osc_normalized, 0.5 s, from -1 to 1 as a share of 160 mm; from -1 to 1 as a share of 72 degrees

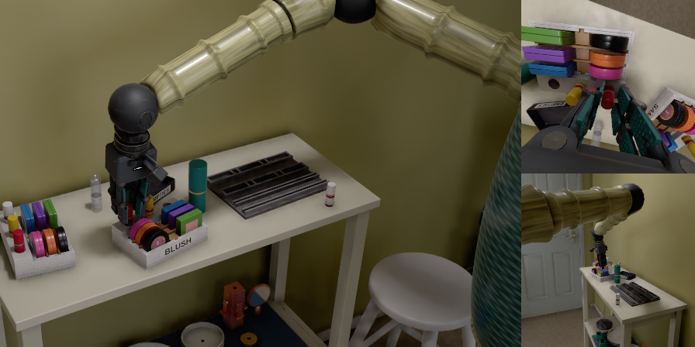R 821 163 85, 14 -7 -99, 43 90 0, 23. Base. Camera -4 1143 953, 41 -75 -52, -85 -52 6

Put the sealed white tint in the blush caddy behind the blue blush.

[-0.011, -0.023, 0.170, 0.000, 0.000, 0.000, 0.59, 0.000, 0.000, 0.000]
